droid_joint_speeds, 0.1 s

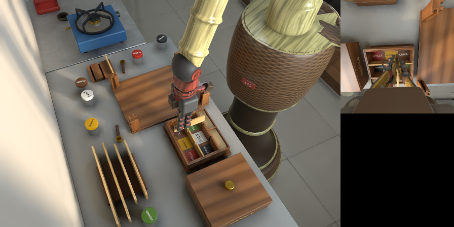R joints 7 20 42 96 0 21 16, 519 -59 102, 1 0 -100, -38 -92 0, 5. Torso joints 343. Base. Camera 935 281 917, -42 -40 -82, -69 72 0

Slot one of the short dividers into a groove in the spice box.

[-0.05, -0.09, 0.13, 0.10, -0.32, -0.38, 0.26, 1.00, 0.000, 0.000, 0.000, 0.00]
